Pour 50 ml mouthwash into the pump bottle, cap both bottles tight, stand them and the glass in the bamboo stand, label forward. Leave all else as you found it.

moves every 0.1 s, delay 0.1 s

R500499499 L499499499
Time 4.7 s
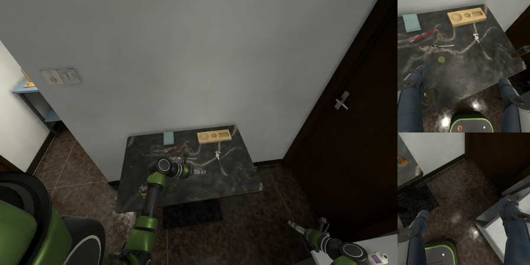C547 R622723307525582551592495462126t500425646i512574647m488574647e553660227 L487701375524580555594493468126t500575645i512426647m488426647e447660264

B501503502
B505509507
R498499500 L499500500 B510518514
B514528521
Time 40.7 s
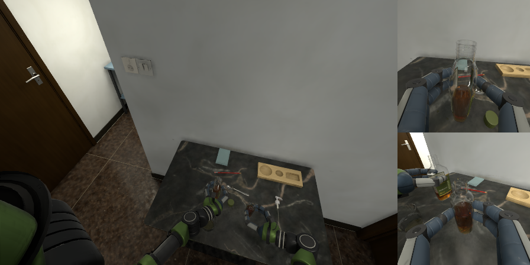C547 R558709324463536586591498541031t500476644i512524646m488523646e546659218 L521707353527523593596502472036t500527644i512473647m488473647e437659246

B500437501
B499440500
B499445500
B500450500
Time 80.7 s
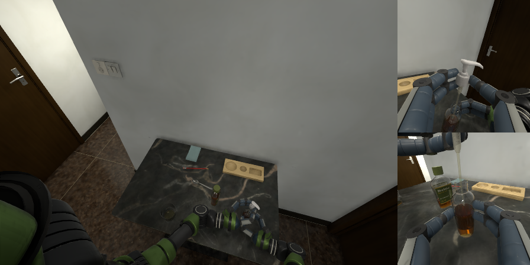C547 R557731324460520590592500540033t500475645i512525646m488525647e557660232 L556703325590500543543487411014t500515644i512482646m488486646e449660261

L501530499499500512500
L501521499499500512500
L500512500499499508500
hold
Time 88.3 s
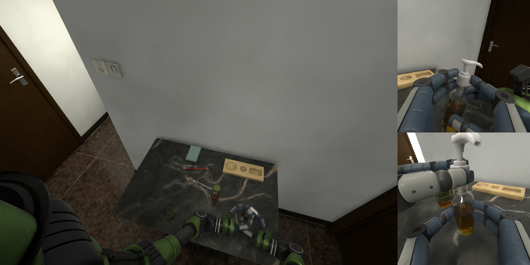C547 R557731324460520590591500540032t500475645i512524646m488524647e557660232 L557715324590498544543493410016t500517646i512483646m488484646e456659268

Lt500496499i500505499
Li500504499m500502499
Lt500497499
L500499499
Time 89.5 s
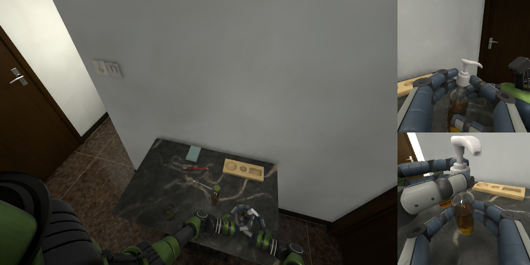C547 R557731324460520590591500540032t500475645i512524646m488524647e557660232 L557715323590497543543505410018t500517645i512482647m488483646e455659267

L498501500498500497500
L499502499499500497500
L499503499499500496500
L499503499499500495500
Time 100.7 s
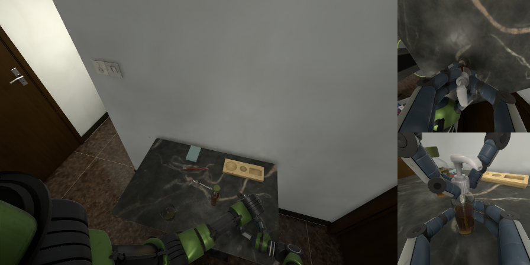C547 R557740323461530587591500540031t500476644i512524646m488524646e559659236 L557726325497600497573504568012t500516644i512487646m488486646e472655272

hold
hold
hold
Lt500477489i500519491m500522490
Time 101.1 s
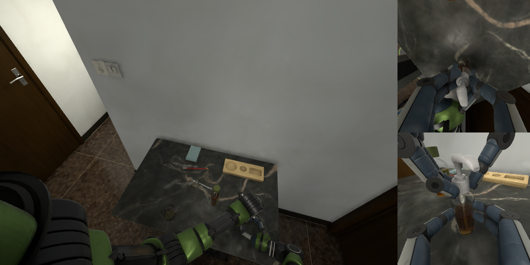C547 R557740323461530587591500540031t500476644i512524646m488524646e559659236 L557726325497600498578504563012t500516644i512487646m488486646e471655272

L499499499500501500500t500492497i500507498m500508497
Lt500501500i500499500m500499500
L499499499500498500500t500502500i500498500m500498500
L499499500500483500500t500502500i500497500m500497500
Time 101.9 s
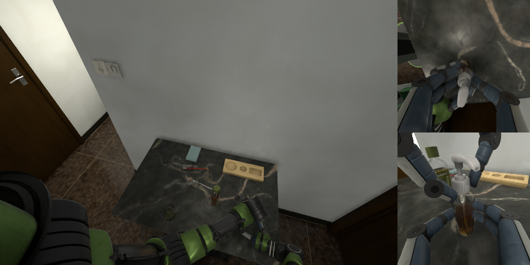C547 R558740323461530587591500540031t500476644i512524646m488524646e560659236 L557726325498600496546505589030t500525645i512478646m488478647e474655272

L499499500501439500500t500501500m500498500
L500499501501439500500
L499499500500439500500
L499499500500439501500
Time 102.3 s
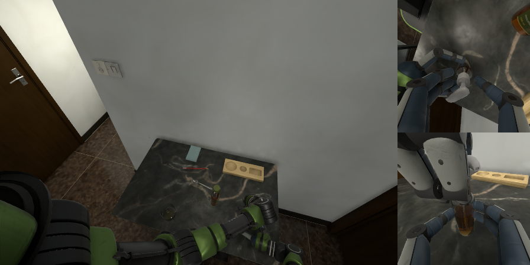C547 R557740323461530587591500540031t500476644i512524646m488524646e560659236 L557726325502600496475504597037t500528645i512474646m488473647e482651274

L499499499500439501500
L499498499500439501500
L498498499500439500500
L498498499500439500500
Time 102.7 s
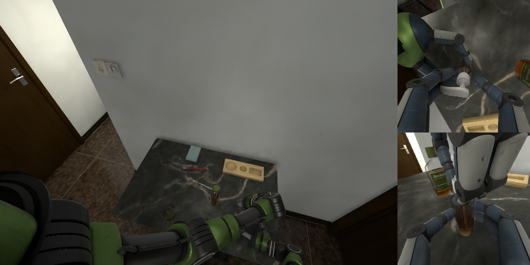C547 R557740323461530587591501540031t500476644i512524646m488524646e559659236 L557726325504600498416504555037t500528645i512474646m488473647e494644280

L498499499499439500500
L499499499499439500500
L499499499499440500500
L498498499499445501500
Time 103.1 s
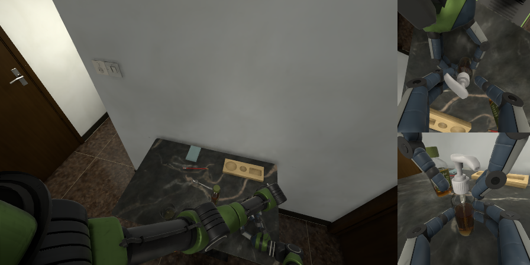C547 R557740323461530587591501540031t500476644i512524646m488524646e559659236 L557726324505600502401505485037t500528645i512474646m488473647e501635287

L498498499499454500500
L498498500499470500500
hold
hold
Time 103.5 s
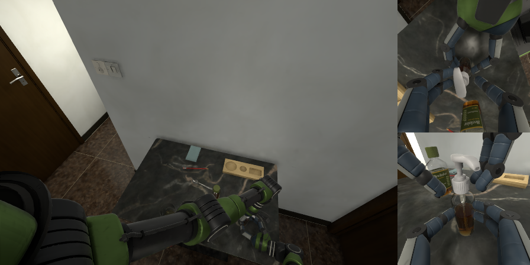C547 R557740323461530587591501540031t500476644i512524646m488524646e559659236 L557726324503600503420504441037t500528645i512474646m488473647e502632292

L499499499500499500500
hold
hold
Lt500497501i500504500m500505500
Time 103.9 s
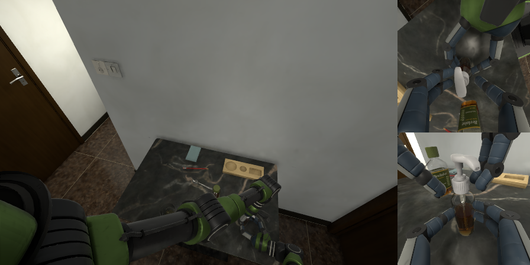C547 R557740323461530587591500540031t500476644i512524646m488524646e559659236 L557726324503600503422504437037t500528645i512474646m488473647e502632292

L499500500500499499500t500496501i500505500
Lt500496500m500505500
Lt500495500i500505500m500505500
Lt500494500i500505500m500505500
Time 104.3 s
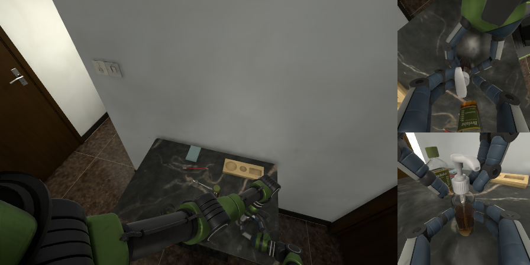C547 R557740323461530587591500540031t500476644i512524646m488524646e559659236 L557726324503600503423504437029t500524646i512478646m488478647e502632292

Li500505500m500505500
Lt500495500i500505500m500505500
L498499499500503500500t500495500i500505500m500505500
L498499499500515500500t500499500i500505500m500506500
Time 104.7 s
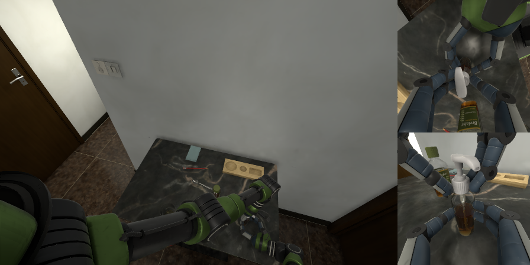C547 R557740323461530587591500540031t500476644i512525646m488524646e559659236 L557726324503600503423504437018t500519646i512484647m488484647e502632293

L498499499500529500500t500493497i500505498m500505498
L499499499500541500500t500481491i500514494m500514494
L499499499501547500500t500474487i500519491m500518491
L499499500501550500500t500475487i500520491m500519491
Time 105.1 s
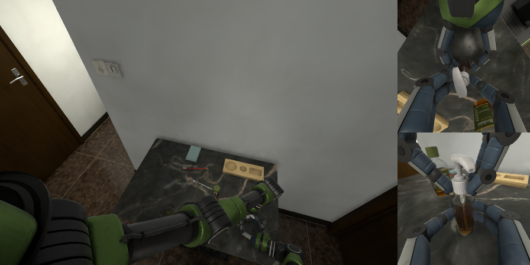C547 R557740323461530587591500540031t500476644i512524646m488524646e559659236 L557726324504600501406505467013t500516645i512485647m488487646e503632291

L499499500501551500500t500473486i500522489m500521490
L499499500501552501500t500471484i500525488m500523489
L499499500501552501500t500470483i500526487m500524488
L499498499501552500500
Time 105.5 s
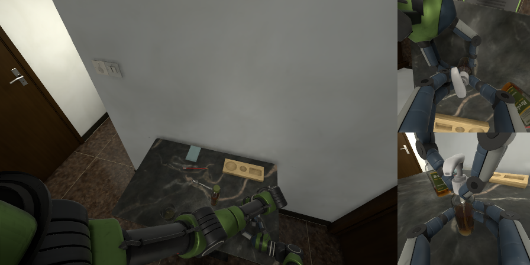C547 R557740323461530587591501540031t500477644i512524646m488524646e559659236 L557726325504600499404505527012t500515644i512485646m488487646e500638285

L499498499501552500500
L499498499501552500500
L499499500501552500500
L499499500501551500500
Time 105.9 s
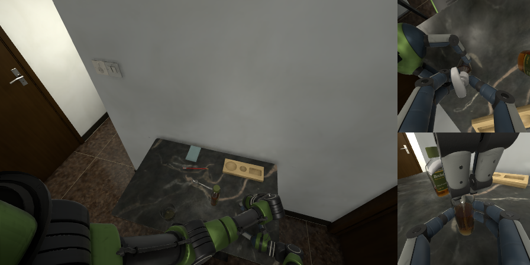C547 R557740323461530587591500540031t500476644i512524646m488524646e559659236 L557726325503600497438504578012t500515644i512485646m488487646e492645278

L499499500501549500500
L499498499501545499500
L499498499500540499500
L500499499500535499500
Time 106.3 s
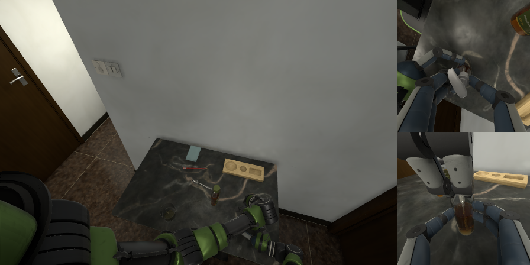C547 R557740323462530587592500540031t500476644i512524646m488524646e559659236 L557726325500600496484504599012t500515644i512485646m488488646e483651274

L500499500500530499500
Rt500533484m500475491 L500499500501520499500
Li500527486
L499498499500504499500i500529485m500519490
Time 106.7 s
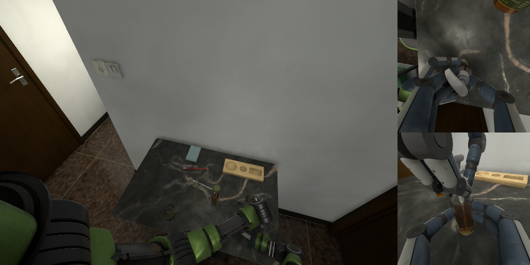C547 R557740323462530588592500540031t500476644i512523645m488523646e559659235 L557726325499600496521504598011t500515644i512484647m488491645e478653273

hold
hold
L499499499500509499500
L499499499500518499500
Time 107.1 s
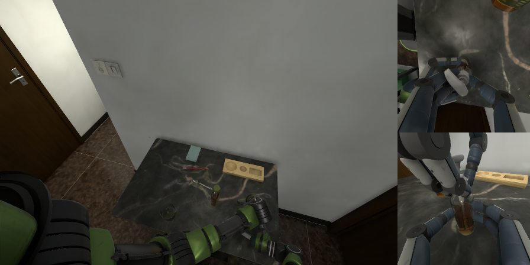C547 R557740323462530587592500540031t500476644i512523645m488523646e559659235 L557726325499600496523504597010t500515644i512484647m488491645e477653272

L499498499500525499500
L499498499500527500500m500517491
L499498499500526500500
L499499499500523499500i500532483m500512493
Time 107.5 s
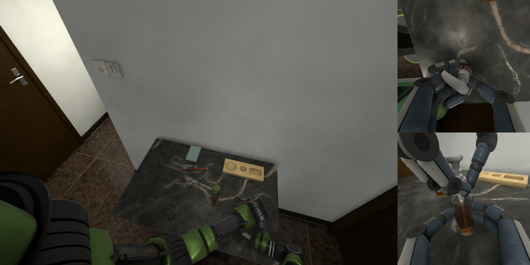C547 R557740323462530588592500540031t500476645i512523645m488523646e559659235 L557726325498600497549504587008t500514644i512483647m488495643e475654272

L499499499500515499500t500472484m500509495
L499499500500508499500m500507497
Li500534482m500505498
hold
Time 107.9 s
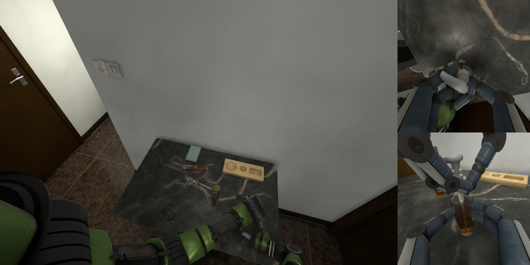C547 R557740323462530588592500540031t500475645i512523645m488523646e559659235 L557726325497600498562503578006t500513643i512482647m488498642e473655272

hold
Lt500479489i500527487m500503498
L498499499499502500500t500492497i500510497m500501500
Lt500501500i500499500m500499500
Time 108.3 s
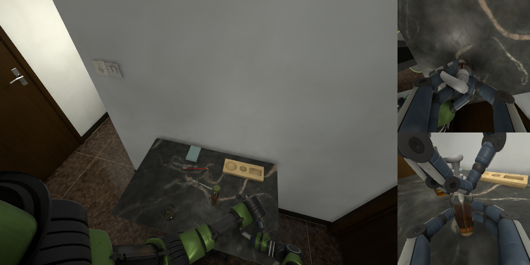C547 R557740323462530588592500540031t500475645i512523645m488523646e559659236 L557726325497600498562503578006t500513643i512482647m488498642e473655272

Lt500502500i500498500m500498500
Lt500503500i500497500m500497500
L498499499500499499500t500503500i500497500m500495501
L498499499500492499500t500514501i500490500m500475503
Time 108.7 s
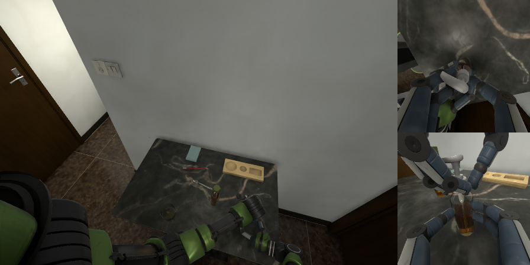C547 R557740323462530587592500540031t500476645i512523646m488523646e559659236 L557726325497600497564504577012t500517644i512478647m488497642e473655272

L498499499500482499500t500520501i500484499m500466503
L498500499499470500500t500516501i500488499m500461502
L499499500499461500500m500478501
L500499500500456500500i500498500m500495501
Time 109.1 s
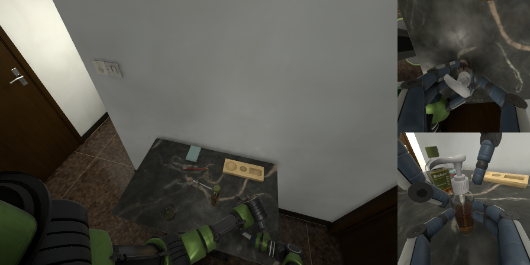C547 R557740323461530587591500540030t500476644i512524646m488523646e560659236 L557726325498600497549504587050t500534645i512466647m488468645e474655272

L499499500500456500500m500503501
L500497500501462500500m500505501
L499494500501470500500
L499490499500482500500
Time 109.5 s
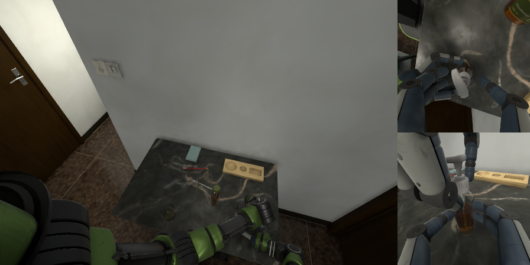C547 R557740323461530587591501540030t500476644i512524646m488524646e559659236 L557726325501600496496504600056t500537645i512464647m488463646e480652273

L499484499
L499474499
L499465499
L499467499500500500500
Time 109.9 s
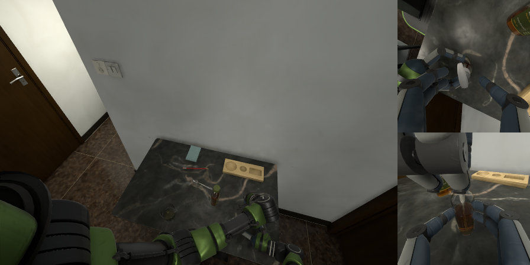C547 R557740323461530587591501540030t500476644i512524646m488524646e560659236 L557720325501600496485504599056t500537645i512464647m488464647e481651274

L499474499
L499486499
L499493500
hold
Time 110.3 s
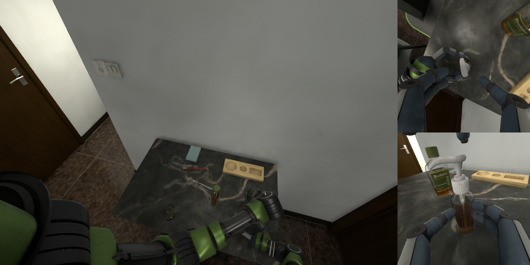C547 R557740323461530587591501540030t500476644i512524646m488524646e560659236 L557711325501600496485504599056t500537645i512464647m488464647e481652273

hold
hold
R499493499 L488497500501496499500t500505500i500496500m500496500
R499485501 L476495501503492498500t500513500i500488500m500487500
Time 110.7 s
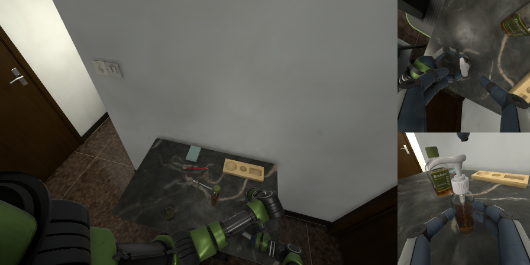C547 R557740323461530587591501540030t500476644i512524646m488524646e560659236 L557711325501600496485504599056t500537645i512464647m488464647e481652273

R501472511500501500500 L456491502505486497500t500520500i500480500m500480500
R502463524500503500500 L440486503507480496500t500525500i500475500m500475500
R505462541501505500500 L428484504508476495500
R507465555501507500500 L424483505508475495500
